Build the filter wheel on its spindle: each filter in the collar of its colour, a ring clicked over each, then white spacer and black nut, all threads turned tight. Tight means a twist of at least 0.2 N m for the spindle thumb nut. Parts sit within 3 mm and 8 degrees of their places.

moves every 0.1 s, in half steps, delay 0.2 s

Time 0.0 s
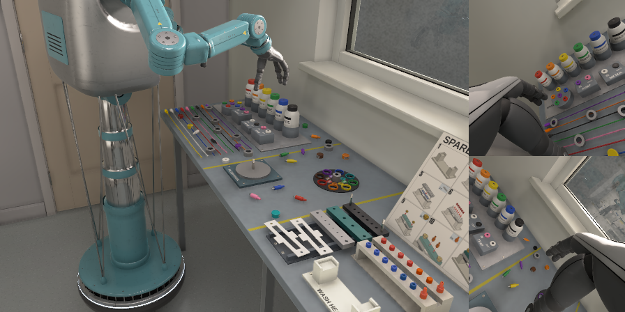C527 R535610586500600500577500564096t515488623i523605624m506606625e463570524 L464622681500600500423500436096t515512623i523395624m506394625e385610684

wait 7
Ri501500500
Rm501500500
Ri502500500m502500500
Rm502500500
hold
hold
hold
hold
hold
Li501500500
Lm501500500
Li502500500m502500500
hold
hold
hold
hold
hold
L510512510t500496501i500507501m500504500e507502517
L522526520500498500500t500491501i500513501m500510500e512498538
L539544535500496500500t500488501i501514501m500512500e517488556
L551554546500496500500t500487500i501511500m500512500e518484547
L555562553500496500500t500488500i500511500m500512500e519486528
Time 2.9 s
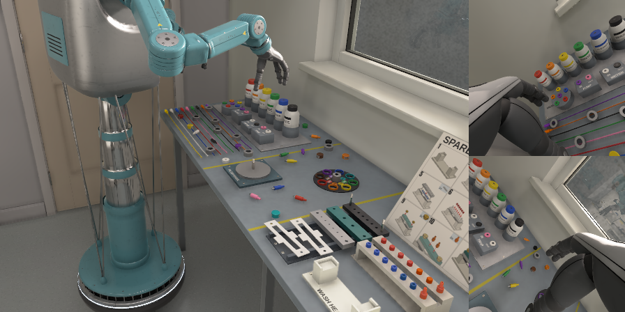C527 R535610586500600500577500564096t515488623i523605624m506606625e463571524 L466624683500600500423500436092t515508624i523402626m506398625e386610688

L557564552498496499500t500488500i500511500m500512500e521488519
L558564550498496499500t500489500i500504500m500512500e530480531
L558564550500494497500t500496500i500505500m500505500e536474532
L557566552t500497500m500504500e542466534
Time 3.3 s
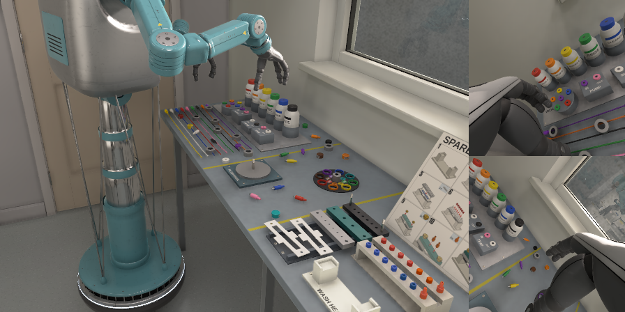C527 R535610586500600500577500564096t515488623i523605624m506606625e463571524 L478637693499600500425499433061t515492624i524417626m506414625e391607695

L553564549501496498500t500498500i500502500e549460534
L545552541500496500500t501485498i499507499m500509498e545462529
L533538530t500499500i500501500m500501500e536472515
L517520514t499502500i500499500e517484507
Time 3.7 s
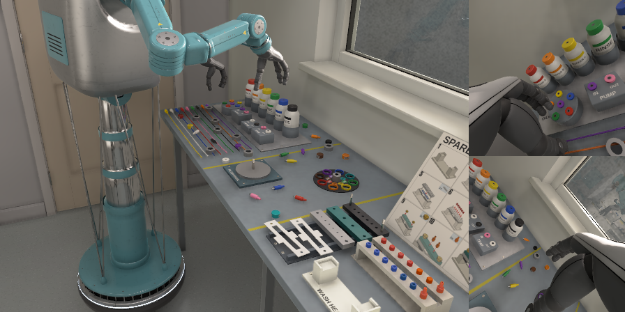C527 R535610586500600500577500564096t515488623i523605624m506606625e463571524 L490650703499600500428500431050t515486624i524422626m506421625e400600702

hold
Lt500502500
hold
hold
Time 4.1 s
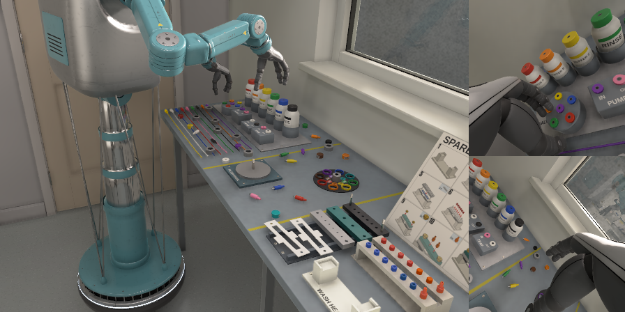C527 R535610586500600500577500564096t515488623i523605624m506606625e463571524 L494655707499600500429500430046t515484624i524423625m506423625e405596704

B500497496
B499488483
B498476466
B496464451
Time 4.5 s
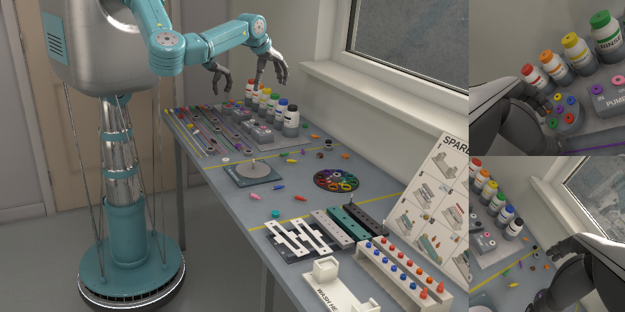C527 R535610584500600500577500563096t515488623i523606624m506606625e463571523 L495655705500600500428500431047t515484624i524422625m506422625e405596704

B495456440
B495452435
B495453435
B495458441
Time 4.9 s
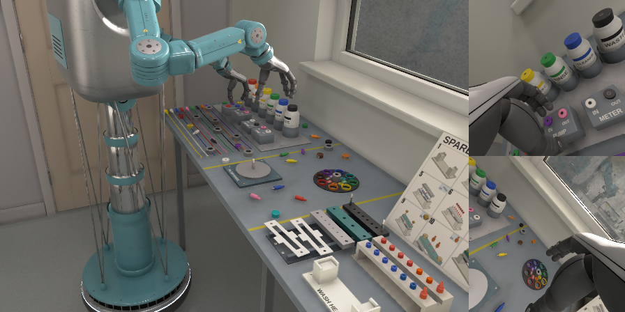C527 R535610549500600500586500551096t515488623i523606624m506606625e455571503 L514655675500600500418500443047t515484624i524422625m506422625e423596690

B496466452
B497476467
B499489484
B501493490
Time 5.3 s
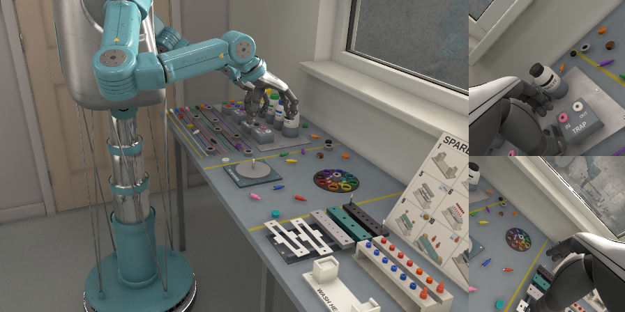C527 R529610511500600500593500536096t515488623i523606624m506606625e442571479 L529655639500600500410500457047t515484624i524422625m506422625e443596668

B504487480
B507474462
B510462447
B511454438
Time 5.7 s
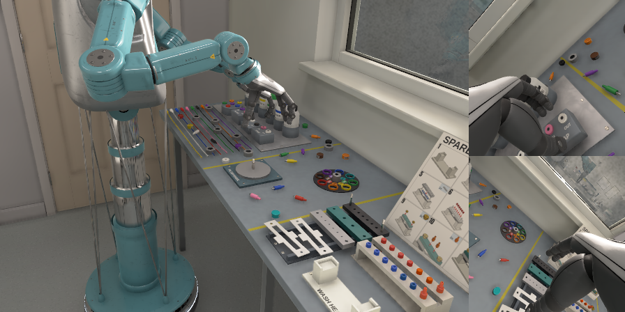C527 R526609502500600499595500530096t515488623i523606624m506606625e437571472 L534655630500600500407500462047t515484624i524422625m506422625e449596661

B511451434
B511453436
B510459443
B508468455
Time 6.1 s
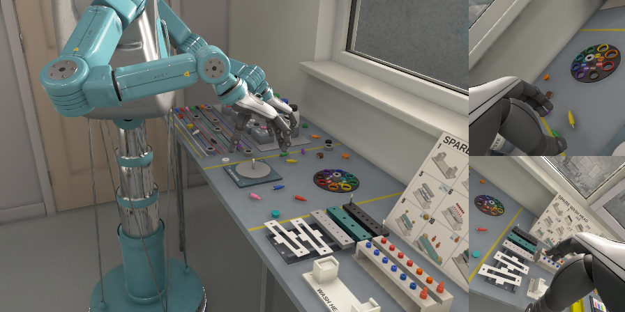C527 R517610463500600500599500512096t515488623i523606624m506606625e425571453 L548655587500600500402500480047t515484624i524422625m506422625e469596637

B505479470
B502492487
hold
hold
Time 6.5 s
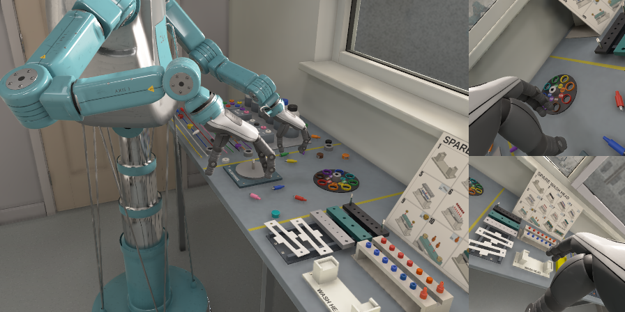C527 R507610440500600500600500500096t515488623i523606624m506606625e412571440 L553655559500600501400500492047t515484624i524422625m506422625e483596616

hold
hold
hold
hold
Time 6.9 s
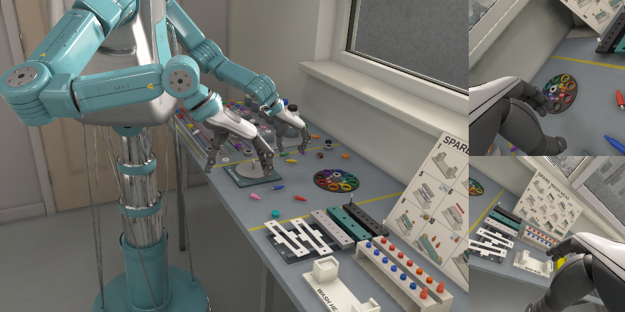C527 R507610442500600500600500500096t515488623i523606624m506606625e412571440 L553655561500600500400500492047t515484624i524422625m506422625e483596616

hold
hold
R501504498
R500508500e502516504 L500498500e500508503
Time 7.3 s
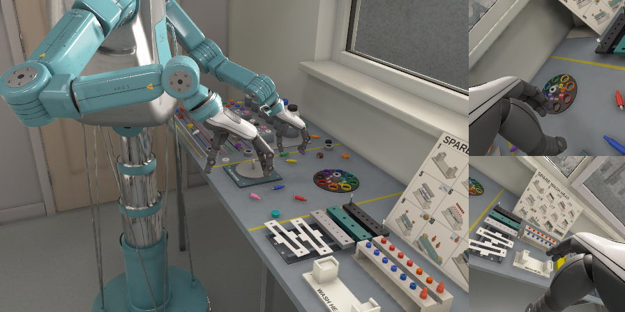C527 R507610441500600500600500500096t515488623i523606624m506606625e412571440 L553655561500600500400500492047t515484624i524422625m506422625e483596616

R500512500e501526506 Le502512504
R499516502e501528506 Le503516507
R500518500e502526504 Le505518506
R500522500e502530504 Le505522506
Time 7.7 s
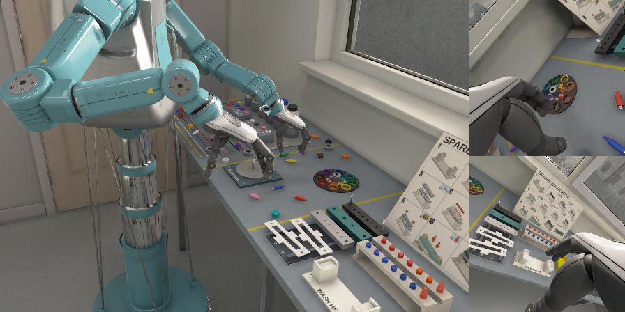C527 R507612441500600500600500500096t515488623i523606624m506606625e412574441 L553655561500600500400500492047t515484624i524422625m506422625e483597616

R500524500e502534504 Le505524506
R500528500e502536504 Le507526507
R500532500e502538504 Le509530509
R500534500e502542504 Le510532507
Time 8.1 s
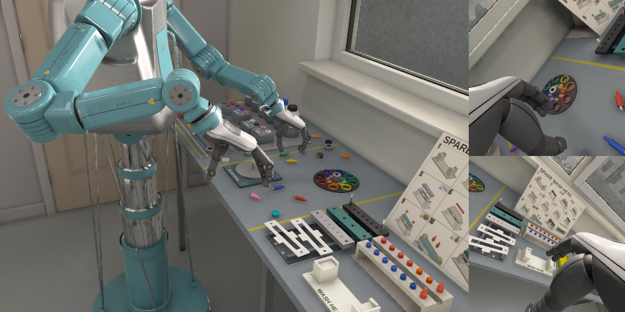C527 R507617441500600500600500500096t515488623i523606624m506606625e412580442 L553655561500600500400500492047t515484624i524422625m506422625e484601618

R500536500e502544504 Le510534507
R500538500e502546504 Le511534505
R500542500e504548505 L500498500e511536505
R500544500e504548505 Le512536504
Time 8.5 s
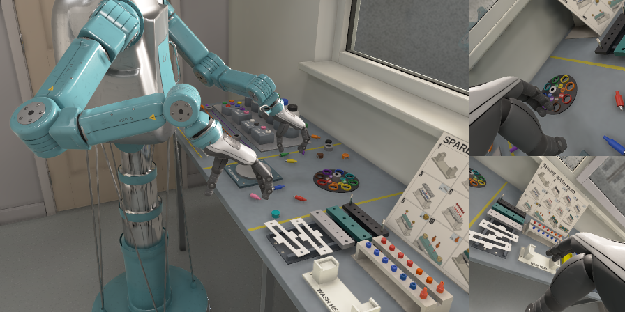C527 R507624441500600500600500500096t515488623i523606624m506606625e413589442 L553655561500600500400500492047t515484624i524422625m506422625e486608619

R500544500e501548506 Le515536503
R500546500e501548506 Le515536503
R500546500e503550507 Le516536501
R500548500e503550507 Le514536500
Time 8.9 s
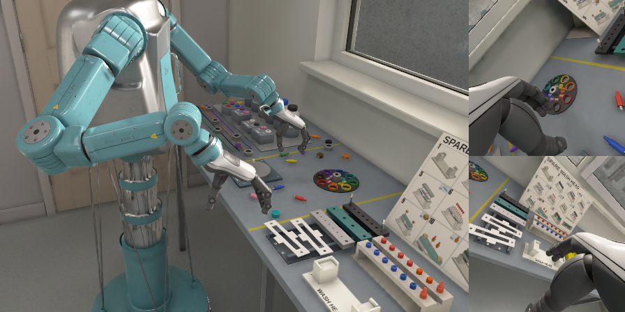C527 R507633441500600500600500500096t515488623i523606624m506606625e413599444 L553655561500600500400500492047t515484624i524422625m506422625e488616620

R500548500e503548507 Le516534499
R500546500e501546506 Le516534499
R500542500e504546505 Le518534498
R500542500e504546505 Le519534497
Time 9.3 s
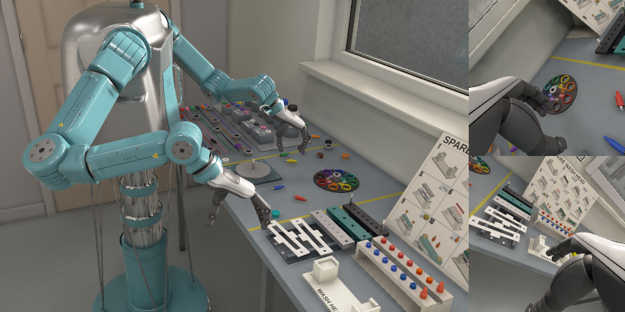C527 R507644441500600500600500500096t515488623i523606624m506606625e413609445 L553655561500600500400500492047t515484624i524422625m506422625e491623620

R500542500e504546505 Le519534497
R500542500e504546505 Le521534495
R500542500e504546505 Le521534495
R500542500e504546505 Le522532493
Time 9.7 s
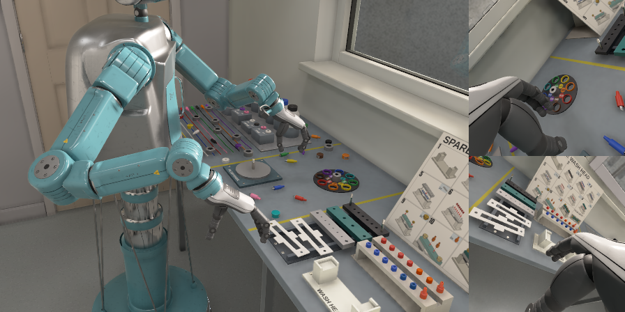C527 R507652441500600500600500500096t515488623i523606624m506606625e414619446 L553655561500600500400500492047t515484624i524422625m506422625e495631620

R500540500e504546505 Le522532493
R500536500e504544505 Le523532492
R500534500e505542503 Le523530492
R500530500e504538505 L500502500e520526492
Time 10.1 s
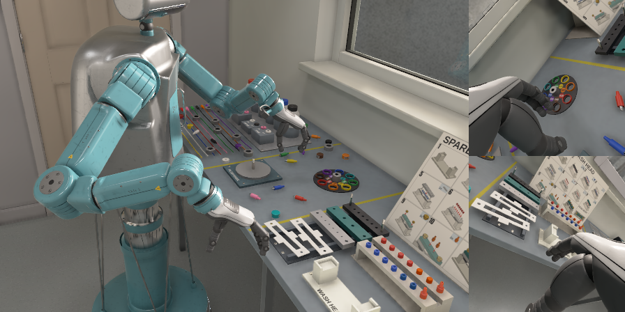C527 R507661441500600500600500500096t515488623i523606624m506606625e414628448 L553655561500600500400500492047t515484624i524422625m506422625e499638619

R500528500e502532504 Le515520493
R500526500e502526504 Le513516495
R500522500e502524504 Le512514494
R500518500e502520504 Le509512494
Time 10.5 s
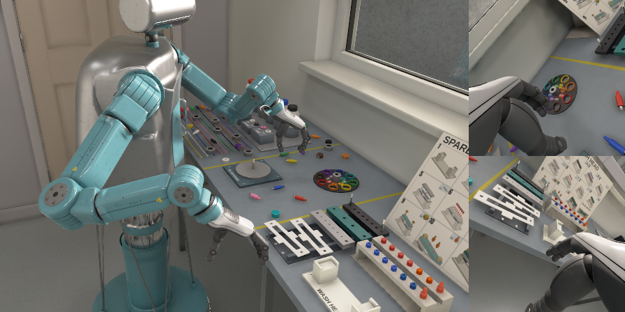C527 R507667441500600500600500500096t515488623i523606624m506606625e415637449 L553655561500600500400500492047t515484624i524422625m506422625e504643617

R500514500e500516503
R500512500e500512503 L500502500
R500508500e500510503
hold
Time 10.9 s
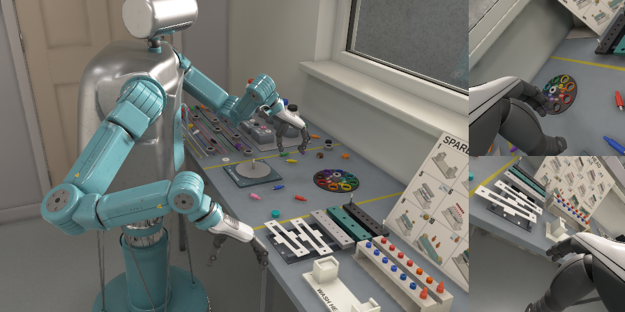C527 R507671441500600500600500500096t515488623i523606624m506606625e415641449 L552655561500600500400500492047t515484624i524422625m506422625e506646616

hold
hold
L519510501e508490510
L540518501500498500500e517480517
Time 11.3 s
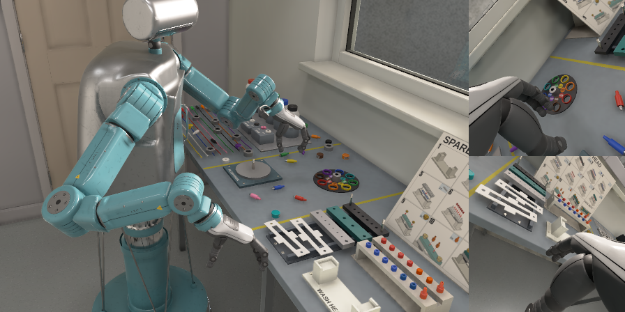C527 R507671441500600500600500500096t515488623i523606624m506606625e415642450 L552655561500600500400500492047t515484624i524422625m506422625e506646616

L565530504500496500500e527466521
L584538502500494500500e522468510
L594542505498494499500e518470495
L595544503498494499500e521462490
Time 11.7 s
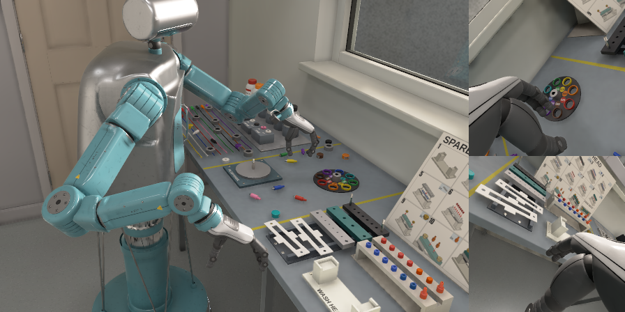C527 R507671441500600500600500500096t515488623i523606624m506606625e415642450 L562659561500600501400500490047t515484624i524422625m506422625e509642618

L595544503498494499500e526446487
L593542504498494499500e526438477
L577534502e519448469
L555526502500496497500e511464471
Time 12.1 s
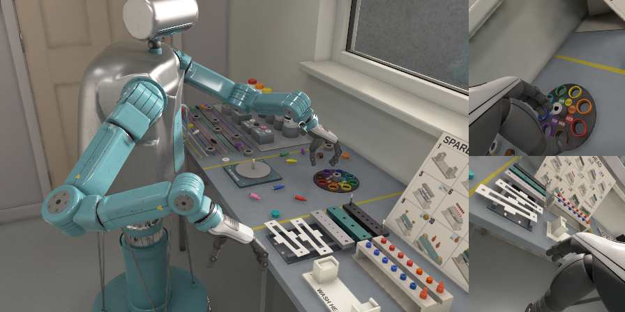C527 R507671441500600500600500500096t515488623i523606624m506606625e415642450 L582668561499600500401499485047t515484624i524422625m506422625e514634617

L529514501e505482482
L512504501
hold
hold
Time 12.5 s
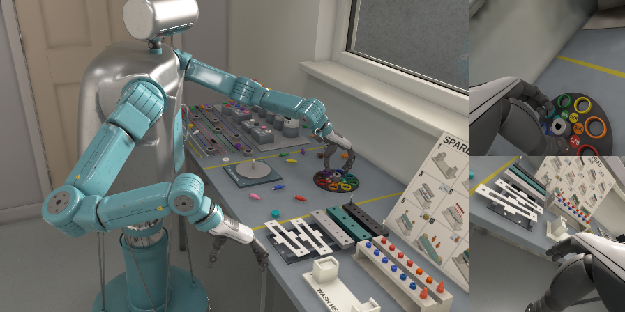C527 R507671441500600500600500500096t515488623i523606624m506606625e415642450 L592673561500600500401500483047t515484624i524422625m506422625e517625611

hold
L498526499t500495500i500505500m500505500
L498546499e498506496
L500544500t500495500i500505500m500505500e500500497
L502522501t500496500i500505500m501505500e501498498
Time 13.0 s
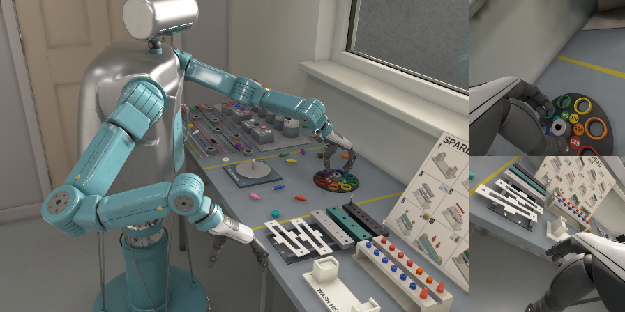C527 R507671441500600500600500500096t515488623i523606624m506606625e415642450 L592674561500600500401500483045t515483624i524423625m506423625e516626610

L500510500t500496500i500505500m501505500e498500499
Li500505500m500505500
Lt500496500i500505500m500505500
Lt500496500i500505500m500505500
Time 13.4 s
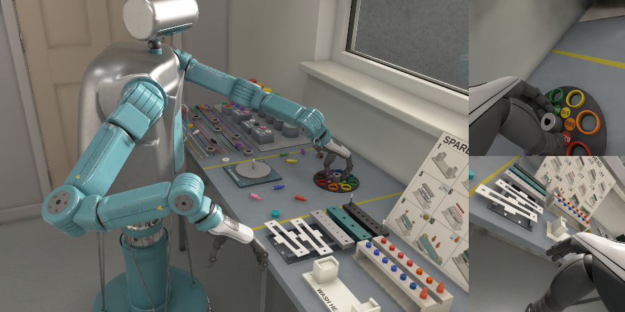C527 R507671441500600500600500500096t515488623i523606624m506606625e415642450 L592681561500600500401500483032t515477624i524430625m507430625e516626610

Lt500496500i500506500m500500499e503492502
Lt500496500i500506500m500499500
Lt500495499i500503499m500504499
Lt501486496i499506497m499509497e503490502
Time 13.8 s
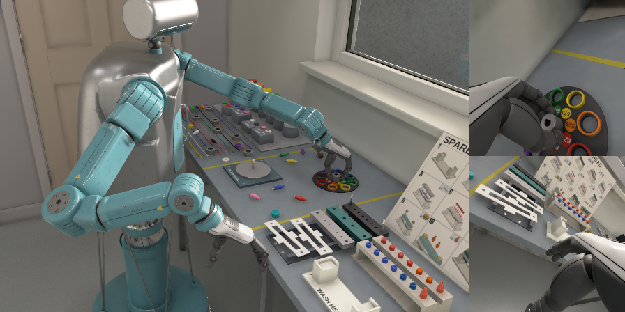C527 R507671441500600500600500500096t515488623i523606624m506606625e415642450 L592681561500600500401500483024t516474624i524436626m507435625e516625610

Lt501487497m499507498
Lt501485496i499507498m500507498
Lt501483495i498508498m500509497
Lt502482494
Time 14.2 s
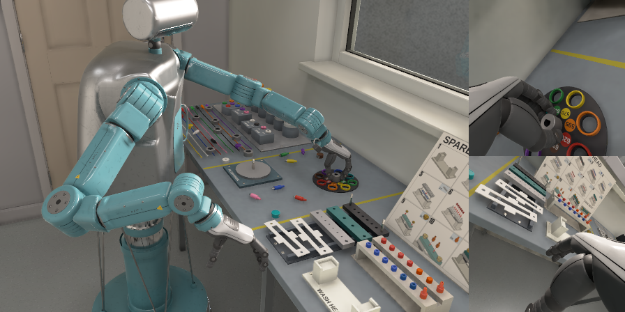C527 R507671441500600500600500500096t515488623i523606624m506606625e415642450 L592681561500600500401500483021t516472624i524437625m506436625e517624610

Lt502480494i498510497m499511496
hold
Lt501481494
L500490500e505486506
L498474499500502500500e509478511
L490456498500510500500t501479493m500511496e511476530
L471442492500522500500t502476492i498511496m500513495
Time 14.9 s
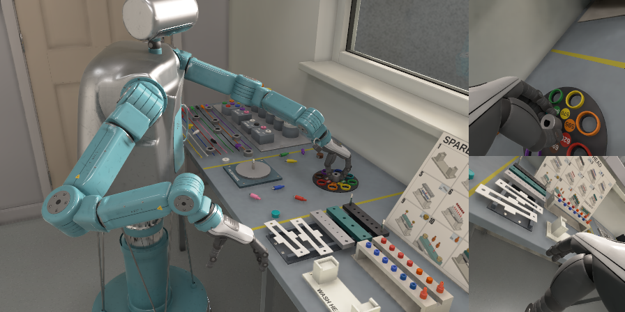C527 R507671441500600500600500500096t515488623i523606624m506606625e415642450 L592680561500600500401500483019t516472624i524438625m506436625e518623611

L457446492500532500500t502474490i498513495m500514494
L450462492499538502500t502473490m500515494
L448478491499540502500
L448486491500542500500
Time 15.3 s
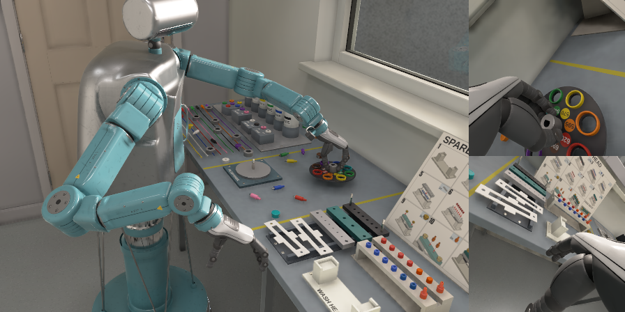C527 R507671441500600500600500500096t515488623i523606624m506606625e415642450 L587670560501600500400501497019t516471624i523438625m506436625e520619620

L446490489500542500500
L448492491500540503500
L450494492500540503500e495496538
L450494494500540500500e495494538
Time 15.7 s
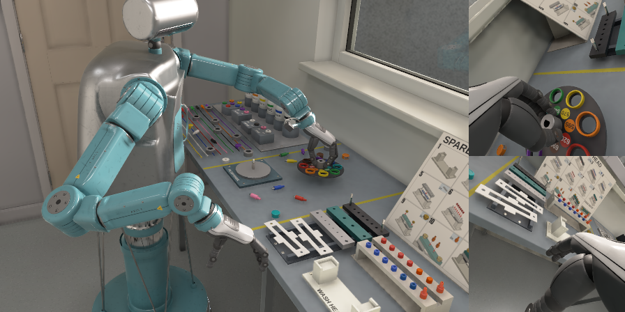C527 R507671441500600500600500500096t515488623i523606624m506606625e415642450 L576667559501600500404501527019t516471624i524439625m507436626e520619632

L450496499500540500500e494496540
L450496502499540502500e492498539
L452496506499540502500
L453494508500540500500
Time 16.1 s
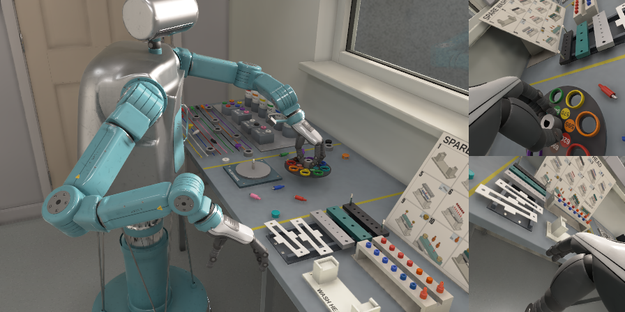C527 R507671441500600500600500500096t515488623i523606624m506606625e415642450 L565666558501600500415500553019t516471624i524439625m507436626e519619640

L452494510500540500500
L452494510500540500500
L452496513500540503500
L451496514500540503500
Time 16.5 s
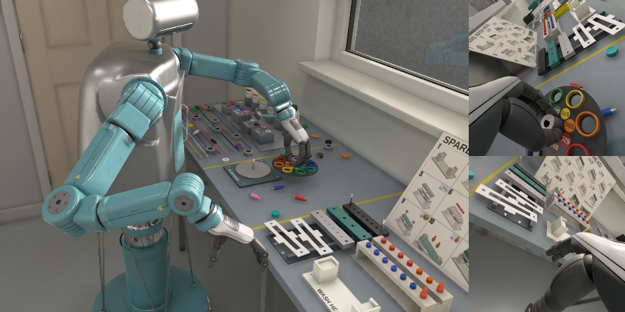C527 R507671441500600500600500500096t515488623i523606624m506606625e415642450 L555665559501600500434501575019t516471624i524439625m507436626e517618647

L452494516500540500500
L454494517500540500500
L453494518500540500500
L453496518500540500500e490492525
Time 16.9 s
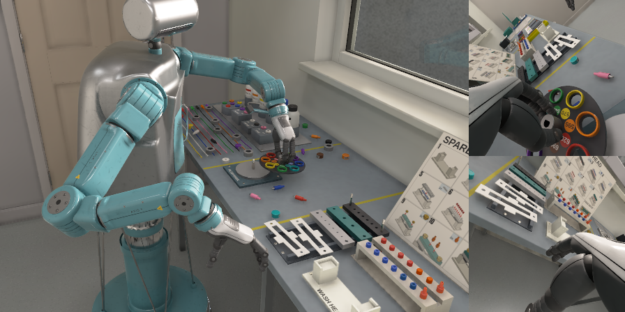C527 R507671441500600500600500500096t515488623i523606624m506606625e415642450 L545665562500600500459500591019t516471624i524439625m507436626e514618654

L453496521502540501500e490492522
L453494521502540501500e489496519
L452494523499540502500i498512496m499516492e489498519
L452496523499540502500
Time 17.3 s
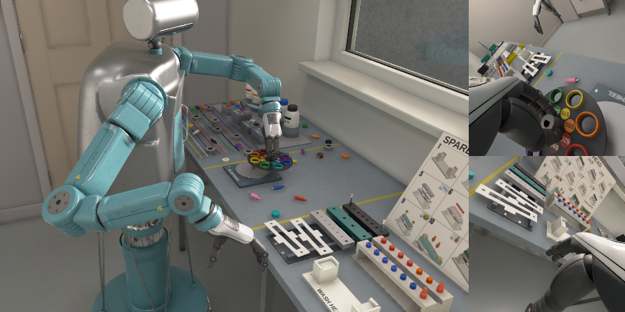C527 R507671441500600500600500500096t515488623i523606624m506606625e415642450 L535664567501600500487500599019t516471624i524439625m507436626e512617659

L461498521502536501500
L469498517502528501500
L480500511500518500500
L492500504
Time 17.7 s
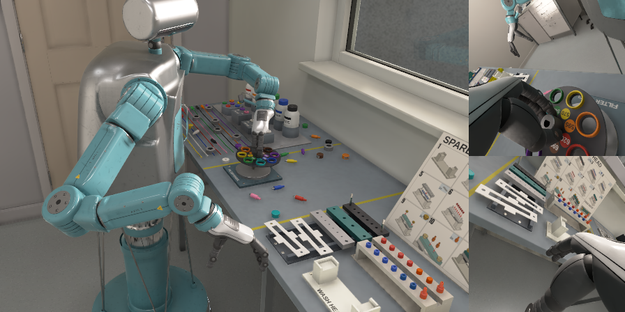C527 R507671441500600500600500500096t515488623i523606624m506606625e415642450 L526663571500600500515500599019t516471624i524439625m506436625e510617663

L497500500
hold
hold
hold
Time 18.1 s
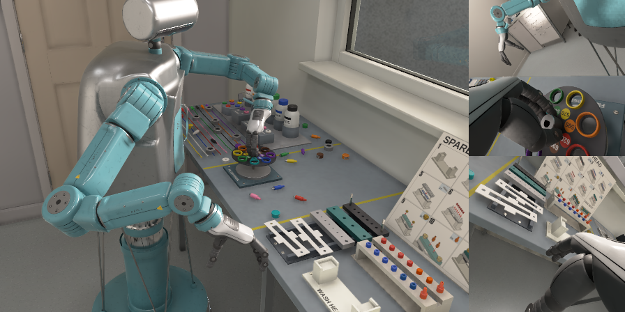C527 R507671441500600500600500500096t515488623i523606624m506606625e415642450 L523663573500600499523501597019t516471624i524439625m506436625e509617664

L497500500501498496500
L494504501499496492500
L494506501499496492500
L497508500
L500508500
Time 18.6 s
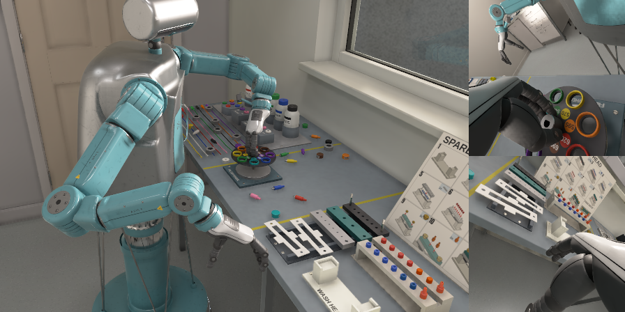C527 R507671441500600500600500500096t515488623i523606624m506606625e415642450 L523664573503600499521500598019t516471624i524439625m506436625e509617665

L502510501
L500510500
L500510500
L501510498
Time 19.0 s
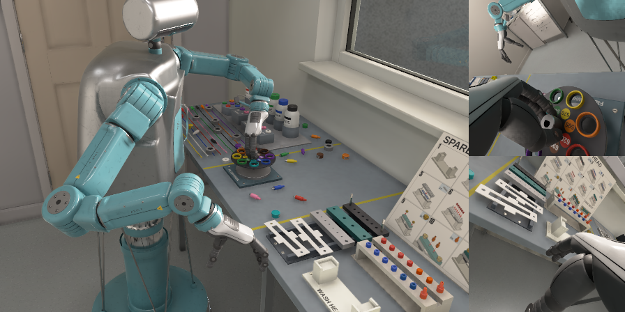C527 R507671441500600500600500500096t515488623i523606624m506606625e415642450 L523666573505600499520500598019t516471624i524439625m506437625e508618665

L500510500
L500510500
L500510500
L500510500
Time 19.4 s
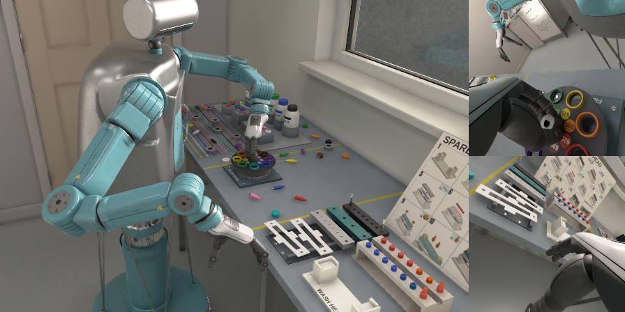C527 R507671441500600500600500500096t515488623i523606624m506606625e415642450 L523668573505600499520500598019t516471624i524439625m506437625e508620665

L500510500
L500510500
L500510500
L500510500
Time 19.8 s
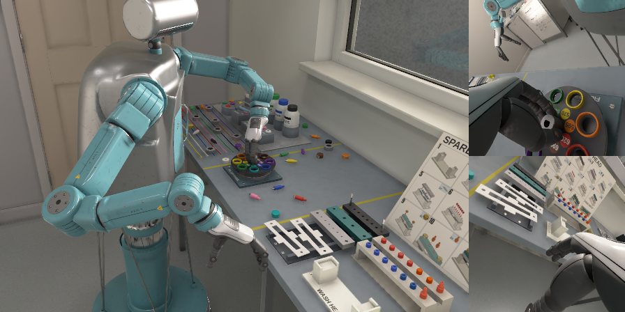C527 R507671441500600500600500500096t515488623i523606624m506606625e415642450 L523671573505600499520500598019t516471624i524439625m506437625e508621665

L500510500
L500510500
L500510500
L500510500
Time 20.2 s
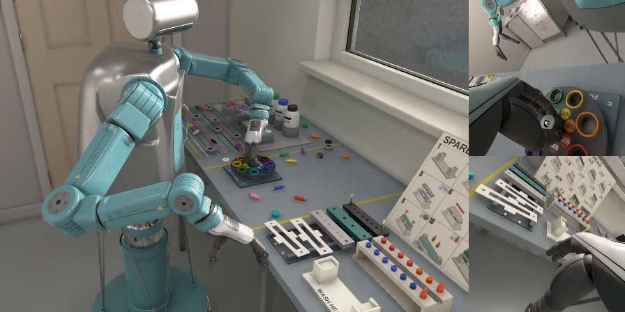C527 R507671441500600500600500500096t515488623i523606624m506606625e415642450 L523673573505600499520500598019t516471624i524439625m506437625e507622665

L500510500
hold
hold
Li498511497
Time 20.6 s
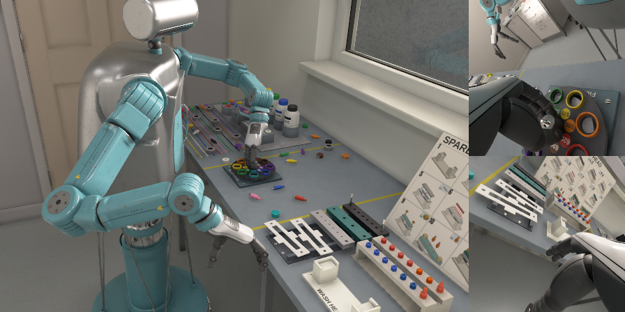C527 R507671441500600500600500500096t515488623i523606624m506606625e415642450 L523676573505600499520500598019t516471624i524439625m506437625e507623665

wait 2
L500500500t501485496i499505498m500508497
Lt500499500i500500499m500501500
Lt500501500i500499500m500499500
Lt500501500i500499500m500499500
Lt500501500i500498500m500498500
Lt500502500i500497500m500498500
Lt500508500i500489500m500491500
Lm500492499
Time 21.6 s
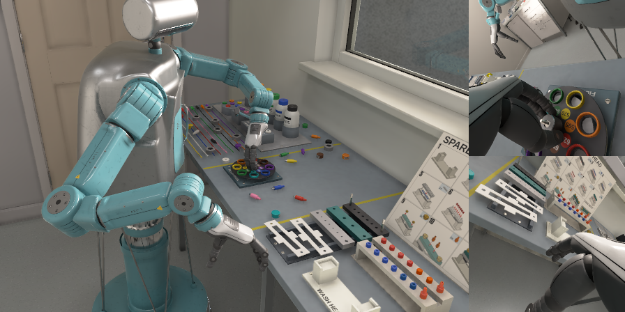C527 R507671441500600500600500500096t515488623i523606624m506606625e415642450 L523676573505600499520500598024t515474625i524436625m507434626e507624665

Lt500504500
hold
hold
hold
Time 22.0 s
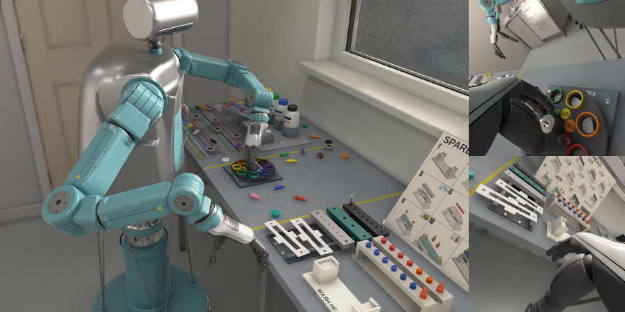C527 R507671441500600500600500500096t515488623i523606624m506606625e415642450 L523676573505600499520500598040t515481625i524426625m507426625e507624665

hold
hold
L500498500
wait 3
L499480502t500502500i500498500m500498501
L497458508
L489440529e491462530
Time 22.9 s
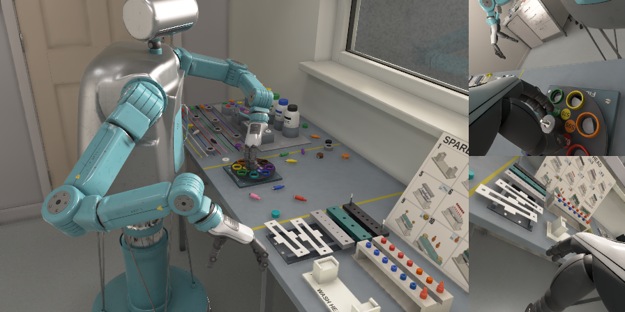C527 R507671441500600500600500500096t515488623i523606624m506606625e415642450 L523676573505600499520500598040t515481625i524426625m507425625e507623665

L479434554
L471444577
L466464591500500503500
L463482598
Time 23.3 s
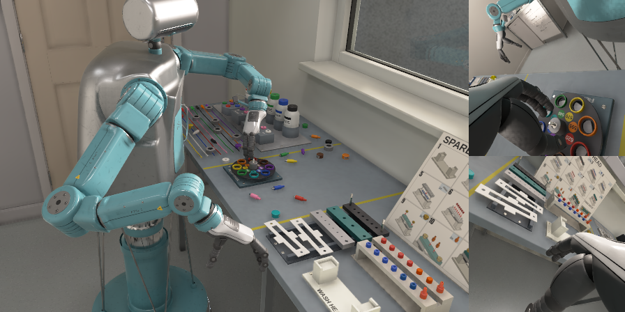C527 R507671441500600500600500500096t515488623i523606624m506606625e415642450 L521664579505600499520500598044t515482625i524424625m507424626e505617671

L462492600500502503500
L461498602
L459500601
L456500598500500503500
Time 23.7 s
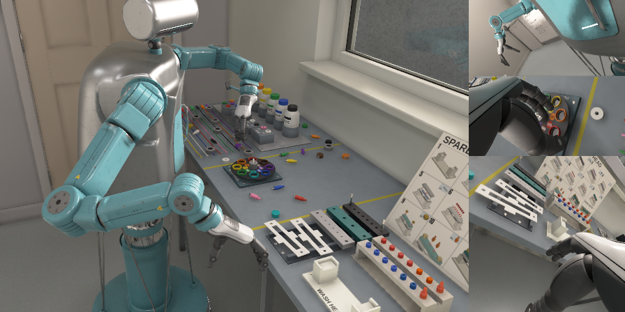C527 R507671441500600500600500500096t515488623i523606624m506606625e415642450 L513659599504600499521500598044t515482625i524424625m507424626e489612687

L451500598
L446500594
L443500592503502502500
L440500590
